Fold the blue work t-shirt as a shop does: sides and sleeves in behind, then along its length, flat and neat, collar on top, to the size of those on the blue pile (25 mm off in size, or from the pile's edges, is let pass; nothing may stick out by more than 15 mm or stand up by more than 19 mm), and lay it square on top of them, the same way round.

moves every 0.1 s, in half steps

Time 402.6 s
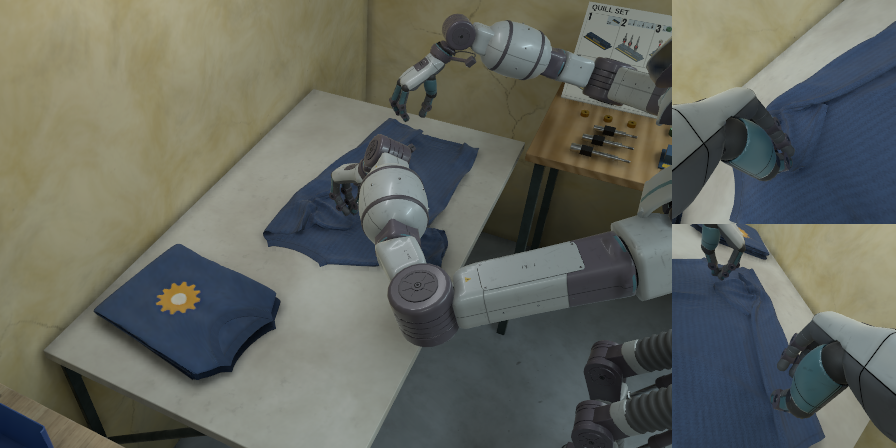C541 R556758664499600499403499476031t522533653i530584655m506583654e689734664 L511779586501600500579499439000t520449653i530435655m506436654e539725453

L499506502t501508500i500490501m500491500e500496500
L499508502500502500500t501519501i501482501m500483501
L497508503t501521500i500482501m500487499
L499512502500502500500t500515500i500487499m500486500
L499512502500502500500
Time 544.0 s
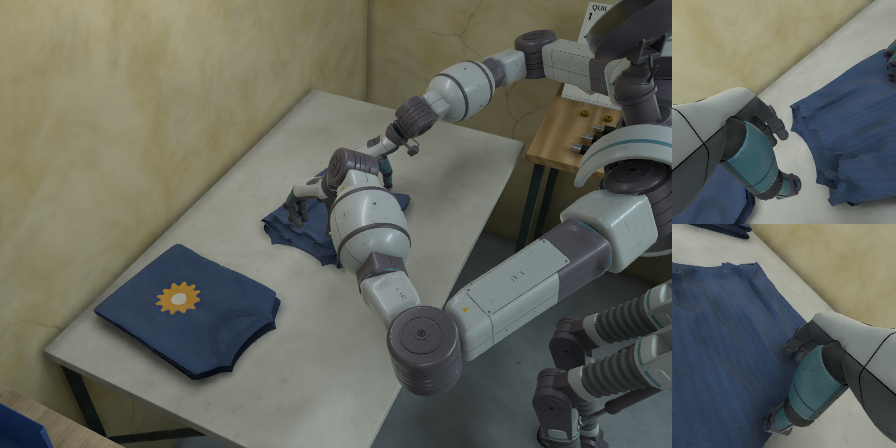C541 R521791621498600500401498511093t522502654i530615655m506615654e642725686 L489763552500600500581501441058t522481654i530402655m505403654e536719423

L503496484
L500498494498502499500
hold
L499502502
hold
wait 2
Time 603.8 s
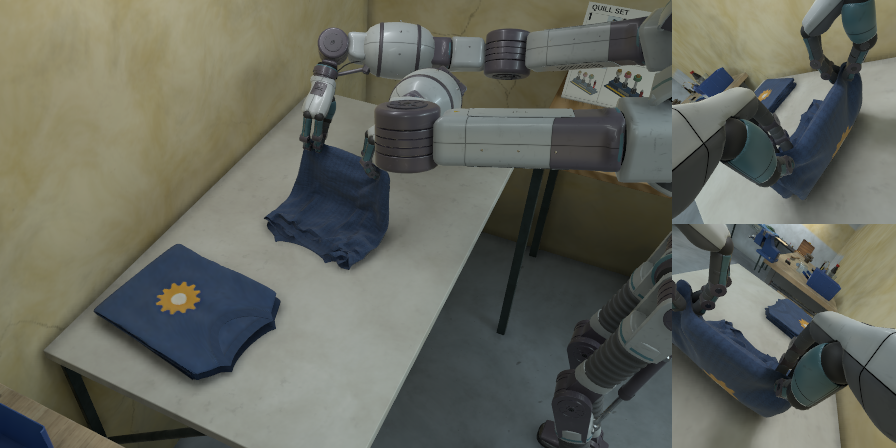C541 R489751617494599486459485410003t523548651i530571653m506572653e609701641 L527751590486599494592516536004t522453652i530429654m506428654e532666499

R476454469 L476454469e491468458
R479456469 L479456469500500497500e492470460
R479454469503500500500 L479454469e492470457
R479456469 L479454469e494470458
R479456469 L479456469501500498500e495470459
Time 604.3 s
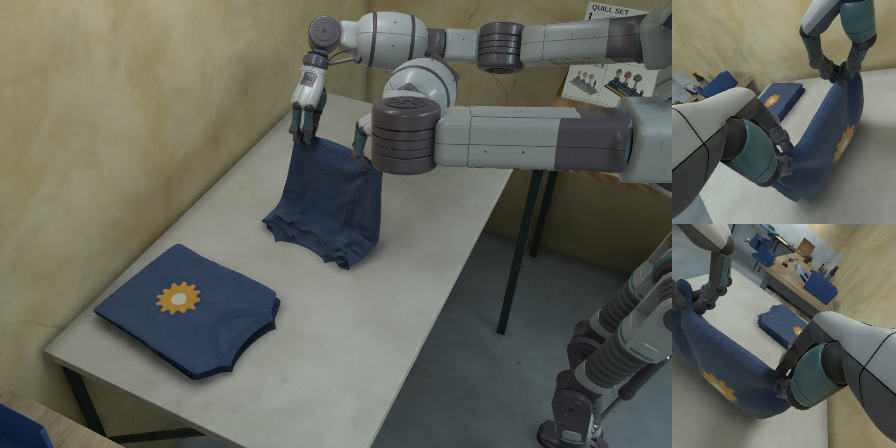C541 R483740610494599487459486410003t523548651i530571653m506572653e604695638 L521739582487599494592514536004t522453652i530429654m506428654e530658488

R479454469 L478454471
R477456468501500498500 L479456469
R477456468 L477454468500500497500
R476452467 L476454469
R476456464 L475454468e501470459
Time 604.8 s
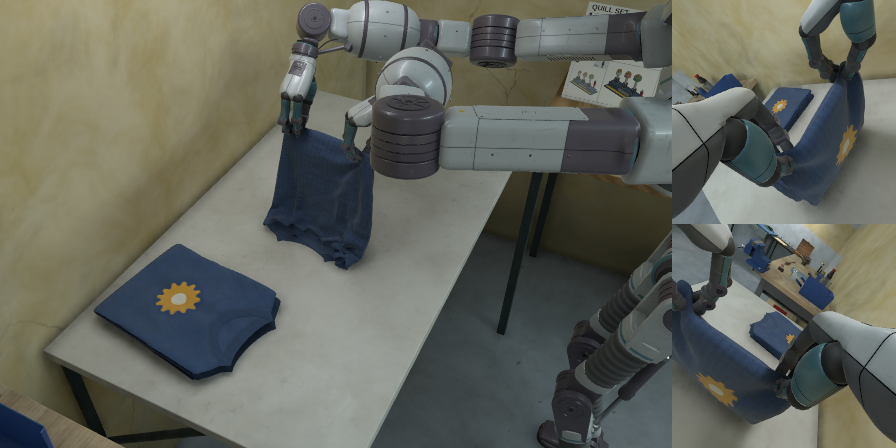C541 R477728602495599488459487410003t523548651i530571653m506572653e598688633 L515728574489599495592513536004t522453652i530429654m506428654e529652477

R474456463503500500500 L479456469e501470462
R472454461 L476456469e502470460
R473454464 L476456469e502474460
R476456464 L476454469501500498500e505474460
R477456468 L479454469
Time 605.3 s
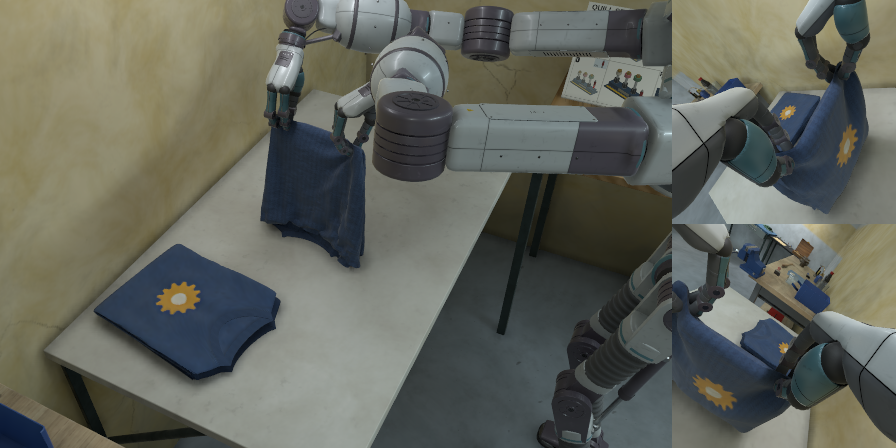C541 R471718593496599489459488410003t523548651i530571653m506572653e590680625 L510718567489599495592512536004t522453652i530429654m506428654e530645468

R481454473 L479452469
R487452478503502500500 L483454467
R494454485503504500500 L483454467500504497500
R499450489503510500500e504482517 L487452468500510497500e511474449
R505452491500514500500e512490529 L489452470500516497500e514472446
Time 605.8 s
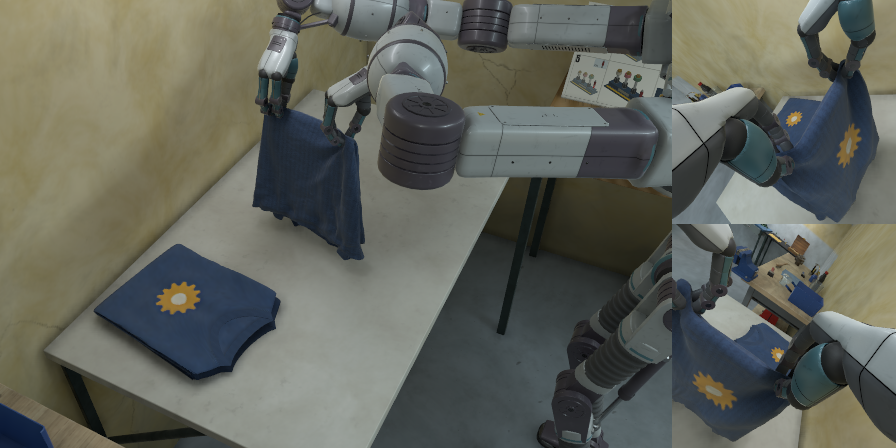C541 R468705588495599491455490411003t523548651i530571653m506572653e588673622 L505705559490599496594510532004t522453652i530429654m506428654e532639457

R509458492500516500500 L492456472500516500500e514476449
R511466493500514500500 L494464476501512498500e512484455
R508474494500510500500 L496474483501508498500
R505484497500506500500 L497484487501506498500
R501490498 L500492494500504500500
